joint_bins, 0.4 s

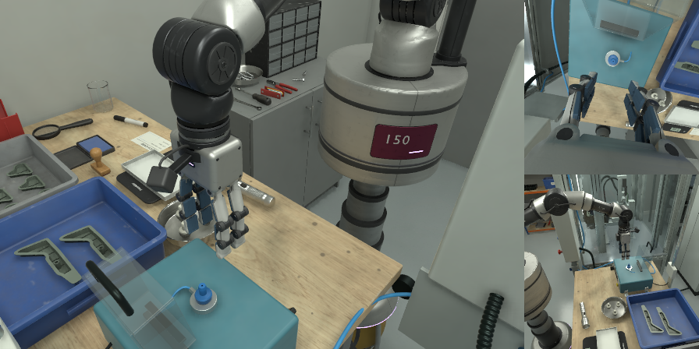R joints 40 62 52 0 66 5, 521 -415 1144, 0 0 -100, -71 -71 0, 60. Torso joints 280. Camera 939 -354 1545, -81 2 -59, 2 100 0

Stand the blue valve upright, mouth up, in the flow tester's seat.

128 125 132 128 127 128 128 128
